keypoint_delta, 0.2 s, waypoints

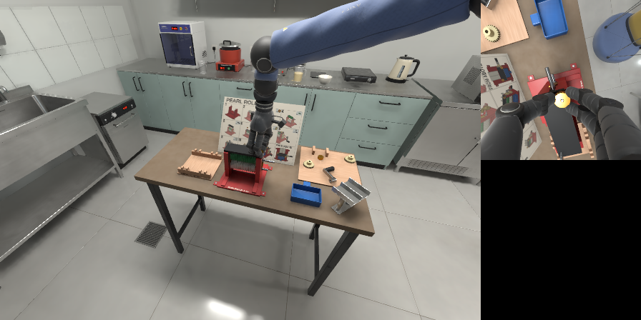R 80 458 625, 0 100 1, -59 0 -81, 16, tips 0 -20 177, 15 18 177, -15 20 178. Base. Head 2 39. Camera 650, 0 63 77, 100 0 0

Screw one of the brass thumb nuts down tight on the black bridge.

R498499499498501481503500519t500517493i500489496m500487495 B500500500
